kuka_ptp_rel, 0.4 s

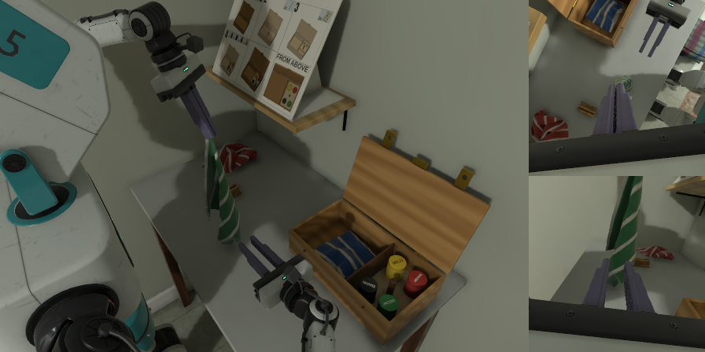R joints 51 58 -78 103 -17 44 -107, 400 -44 136, -1 99 -10, 100 1 0, 23. L joints 138 42 -101 103 126 -83 7, 418 115 378, 20 -27 -94, -81 -58 0, 1. Torso joints 321. Base. Camera 143 -538 818, 41 65 -64, 82 -58 -5

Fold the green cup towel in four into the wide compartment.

R: PTP_REL {A1 -0.50, A2 -1.87, A3 -0.31, A4 -0.50, A5 -0.61, A6 -1.38, A7 -0.25}
L: PTP_REL {A1 3.01, A2 -1.93, A3 -2.84, A4 0.55, A5 -1.71, A6 1.28, A7 12.57}
L: GRIP(0.0)
